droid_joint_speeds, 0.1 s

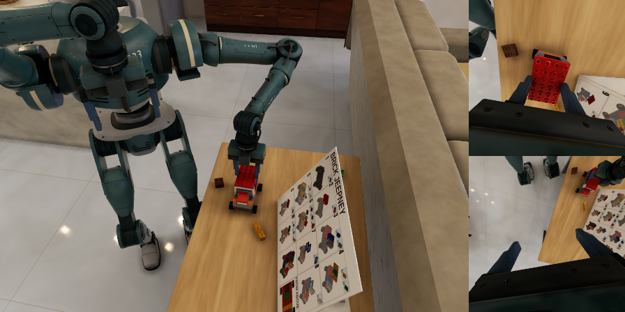R joints 136 6 -105 72 -44 97 -117, 416 14 506, 0 0 -100, 0 100 0, 110. L joints 50 79 -72 128 70 -78 18, 316 314 117, 1 0 -100, 54 84 0, 57. Torso joints 386. Base. Camera 1013 58 929, -68 21 -70, 32 95 -3

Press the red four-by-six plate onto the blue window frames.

[-0.01, -0.02, 0.00, -0.03, 0.00, 0.01, -0.01, 0.00, -0.11, -0.05, -0.07, -0.11, -0.13, 0.14, -0.02, 0.58, -0.002, 0.000, 0.000, 0.00]
